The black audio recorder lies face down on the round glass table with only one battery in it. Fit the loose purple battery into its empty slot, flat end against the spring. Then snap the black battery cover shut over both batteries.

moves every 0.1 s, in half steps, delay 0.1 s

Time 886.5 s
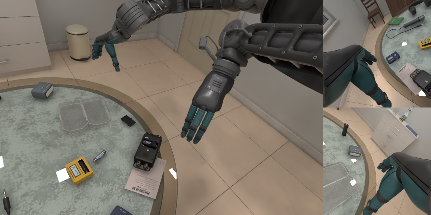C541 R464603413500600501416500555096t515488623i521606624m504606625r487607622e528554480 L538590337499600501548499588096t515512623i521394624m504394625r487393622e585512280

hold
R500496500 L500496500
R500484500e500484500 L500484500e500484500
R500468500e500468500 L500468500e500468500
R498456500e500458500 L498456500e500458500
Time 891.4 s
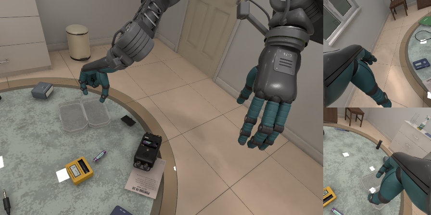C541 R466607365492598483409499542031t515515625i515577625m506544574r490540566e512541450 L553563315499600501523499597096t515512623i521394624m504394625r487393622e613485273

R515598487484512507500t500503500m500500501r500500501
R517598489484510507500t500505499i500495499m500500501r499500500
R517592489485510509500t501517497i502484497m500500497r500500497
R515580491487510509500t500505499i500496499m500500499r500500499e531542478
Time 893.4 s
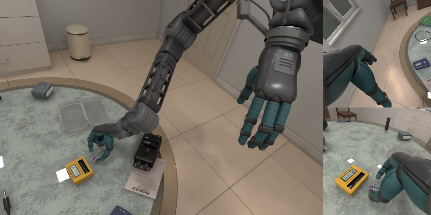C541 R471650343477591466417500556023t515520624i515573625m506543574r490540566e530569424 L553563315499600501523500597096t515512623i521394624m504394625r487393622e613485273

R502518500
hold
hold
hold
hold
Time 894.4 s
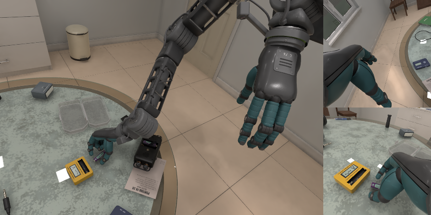C541 R471654342477591466417500556023t515520624i515573625m506543574r490540566e531571421 L553563315499600501523499597096t515512623i521394624m504394625r487393622e613485273

R500500500
Rt499500500
hold
hold
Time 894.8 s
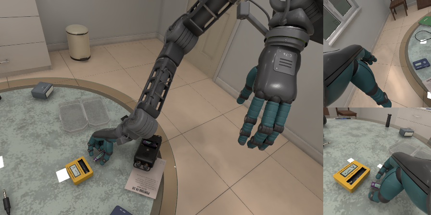C541 R471655342477591466417500556023t516520624i515573625m506543574r490540566e531571421 L553563315499600501523499597096t515512623i521394624m504394625r487393622e613485273

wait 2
R502500498502500500500t500503500i500498500
R504498498t500505500i500496500
hold
Rt500504500i500496500
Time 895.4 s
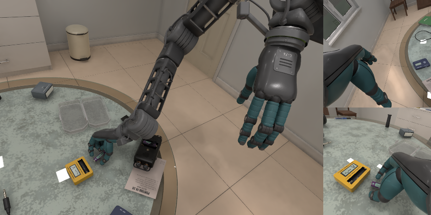C541 R471655342477591467417500556020t515523624i515571625m506543574r490540566e531571420 L553563315499600501523500597096t515512623i521394624m504394625r487393622e613485273

R500500500t500503500i500496500
R500502500t500503500i500496500
Rt500504500i500496500
Ri500496500
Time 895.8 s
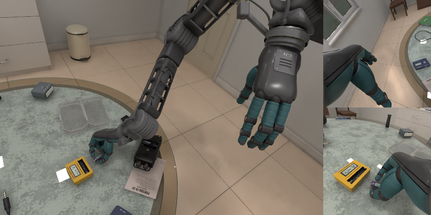C541 R471655342477591467417500556014t516527624i515567625m506543574r490540566e531571420 L553563315499600501523499597096t515512623i521394624m504394625r487393622e613485273

Rt499504500i500496500
Rt499504500i500496500
Rt499504500i500496500
Rt499504500i500496500
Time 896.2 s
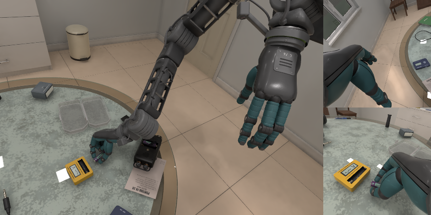C541 R471655342477591466417500556007t516531624i516562625m506543574r490540566e531571420 L553563315499600501523499597096t515512623i521394624m504394625r487393622e613485273

Rt499504500i500496500
Rt500501500i500499500
Rt500507498i501493498m500500499r500500499
Rt501513495i502487495m500500497r500500497
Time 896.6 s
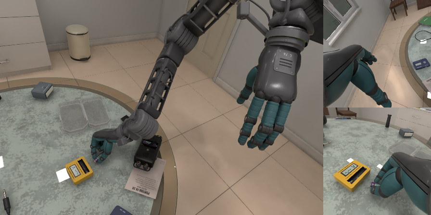C541 R471655342477591466417500556004t515533625i516560626m506543574r490540566e531571420 L553563315499600501523499597096t515512623i521394624m504394625r487393622e613485273

Rt501517494i503484494
Rt501513495i502487495m500500497r500500497
Rt500508498i501492498m500500497r500500497
Rt500506498i501494498m500500497
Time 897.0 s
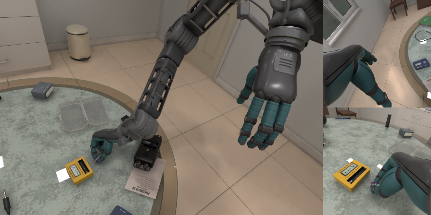C541 R471655342477591467417500556001t516535624i516558625m506544571r490540563e531571420 L553563315499600501523499597096t515512623i521394624m504394625r487393622e613485273

R500496500m500500497r500500497
R502484500m500500497
R500472500500498500500m500500497r500501497
R502466502500490500500
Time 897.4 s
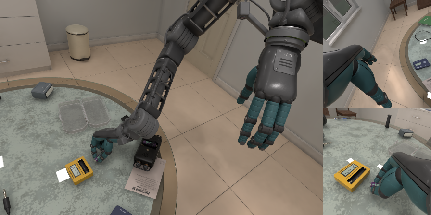C541 R471653342477591467417500556002t515534624i516558625m507544568r490540559e531571421 L553563315499600501523499597096t515512623i521394624m504394625r487393622e613485273

R504464504500480500500m500500497
R508466506500468500500m500501498r500501499
R509468509498458500500
R513468509498450500500t501507498i501493498r500501499e464450566
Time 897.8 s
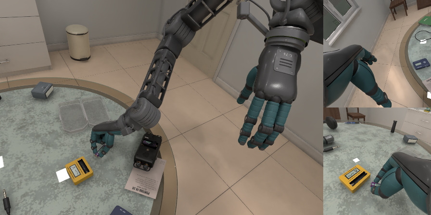C541 R472646343482591464410500543002t515534624i516559625m507544564r490542557e528567429 L553563315499600501523499597096t515512623i521394624m504394625r487393622e613485272

R515468511498446500500m500500499e460442564
R519472511498444500500t501509497i501491497e462438558
R525478514496444500500t501511497i501489496e465438550
R529480514496444500500t501512496i502488495r500501499
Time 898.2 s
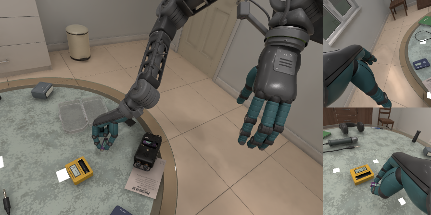C541 R477639345498591459400500505003t515534624i516558625m507545563r490543556e520556443 L553563315499600501523499597096t515512623i521394624m504394625r487393622e613485272

R529482516498444498500t501514496i502486495
R529484514498444498500t502516494i503485494
R529486512498444500500t502516495
R531488512498444498500
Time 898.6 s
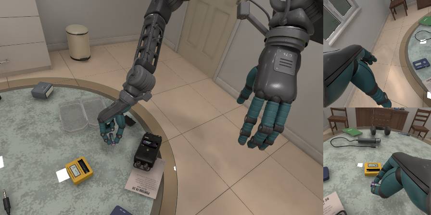C541 R484636348516590460407500464002t515535624i516558625m507545563r490543556e514543450 L553563315499600501523499597096t515512623i521394624m504394625r487393622e613485272

R529492514498448498500
R521496511498456498500
R521502509498464498500
R520504507498468498500
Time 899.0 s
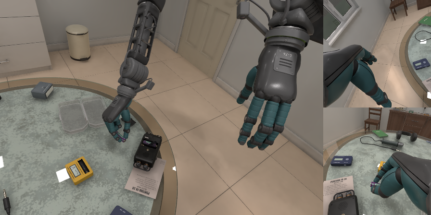C541 R491634351531590468427501432001t516535624i517558625m507545563r490544556e507532450 L553563315499600501523500597096t515512623i521394624m504394625r487393622e613485273

R520504507500468498500t502512496i501488496
R518504507500466500500
R517506509500466500500t502514495i502486495e478476469
R521508511500466498500t501510497i501490496
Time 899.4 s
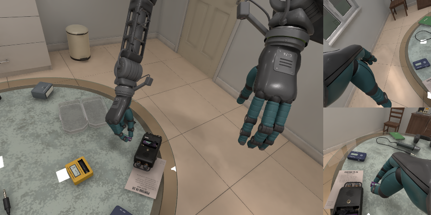C541 R495634352538589475446500416002t516535624i516558625m507545563r490544556e500525443 L553563315499600501523500597096t515512623i521394624m504394625r487393622e613485273

R525508510500466496500t501508498i501492497
R518506507500470498500t501507498
R514506507500476500500t501506498i501493498
R510502505500486500500t501507498r500499501
